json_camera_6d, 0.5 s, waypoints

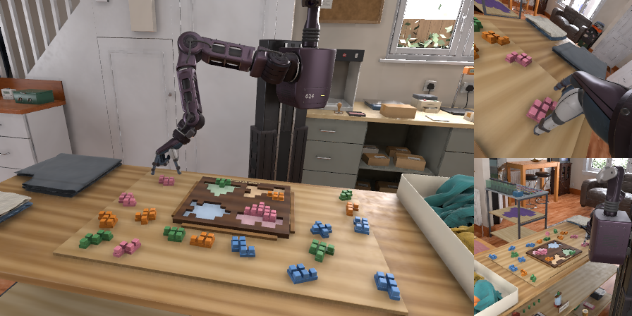R -242 46 949, 0 99 11, -100 1 -9, 53, tips 13 -5 105, 12 84 105, 6 36 62, -8 34 55, -18 33 50. Base. Camera 444, 3 -93 -36
{"arm": {"position": [-0.242, 0.046, 0.949], "rotation": [0.095, 0.109, -0.990, -0.995, 0.011, -0.094], "gripper": 0.053, "thumb": [0.013, -0.005, 0.105], "index": [0.012, 0.084, 0.105], "middle": [0.006, 0.036, 0.062], "ring": [-0.008, 0.034, 0.055], "little": [-0.018, 0.033, 0.050]}, "base": [0.000, 0.000, 0.000]}

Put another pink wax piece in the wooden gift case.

{"arm": {"position": [-0.241, 0.062, 0.953], "rotation": [0.103, 0.108, -0.989, -0.995, 0.016, -0.102], "gripper": 0.035, "thumb": [0.013, 0.007, 0.104], "index": [0.012, 0.069, 0.105], "middle": [0.006, 0.036, 0.062], "ring": [-0.008, 0.034, 0.056], "little": [-0.017, 0.033, 0.050]}, "base": [0.000, 0.000, 0.000]}
